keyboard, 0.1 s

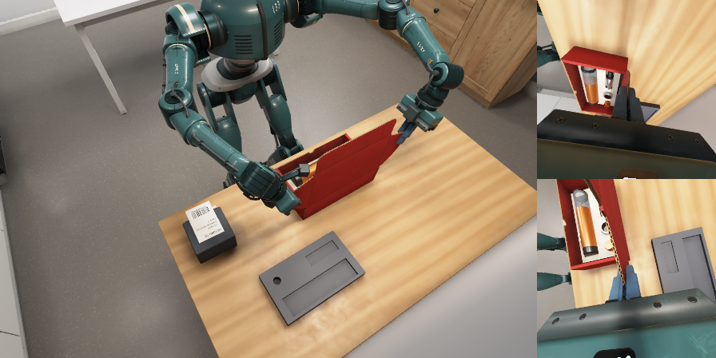R 61 756 437, 43 86 26, 52 0 -86, 3. L 381 741 632, -31 93 -21, 51 -2 -86, 2. Base. Camera 1730, -1 83 55, 100 1 0

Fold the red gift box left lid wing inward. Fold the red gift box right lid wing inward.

R> a1 w2 e3 x3 L> a1 w1 q3 x2
